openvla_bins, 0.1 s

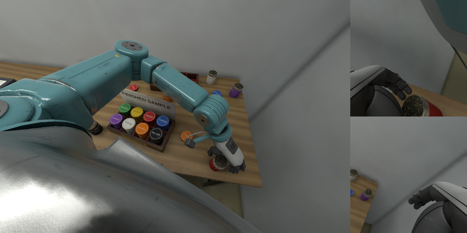R 318 -126 146, 0 55 84, 52 -71 47, 96, tips 15 -12 123, 21 106 124, 4 106 125. L 163 159 417, 0 55 84, -78 -52 34, 65, tips 15 -7 124, 21 -87 125, 4 -86 125. Base. Head 31 57. Camera 508, 0 -55 -84

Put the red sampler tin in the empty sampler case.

128 128 128 128 128 128 255 128 128 128 128 128 128 128 128 128 128 129 129 128 128 128 124 128 128 128 128 127 128 128 126 128 128 128 128 128 128
